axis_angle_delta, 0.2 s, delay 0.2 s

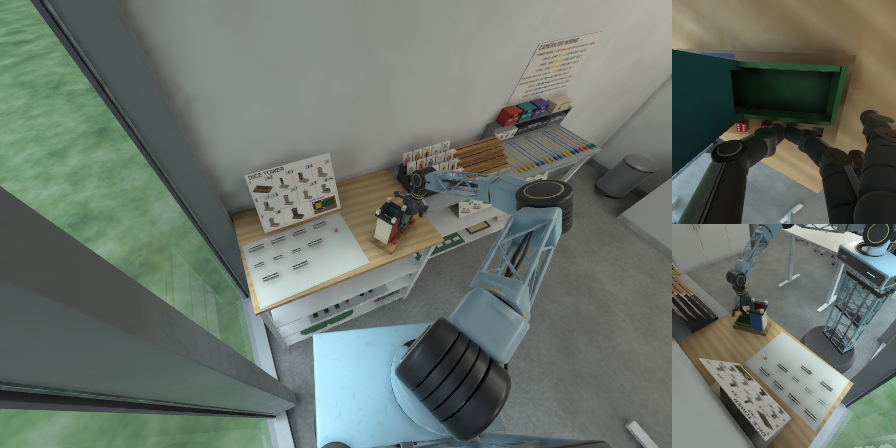R 749 -219 66, -8 8 -99, 72 -69 -11, 0, tips 0 -10 176, 30 105 171, 0 9 178, -30 105 171. Camera 14 197 1078, 60 -6 -80, -10 -100 0

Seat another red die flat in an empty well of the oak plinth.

position: -0.4 -0.3 -0.9; rotation: -0.36 0.88 -0.31 0.2; thumb: 0.0 0.5 -0.2; index: 0.0 0.0 0.0; middle: 0.0 -0.6 -0.2; ring: 0.0 0.1 0.0
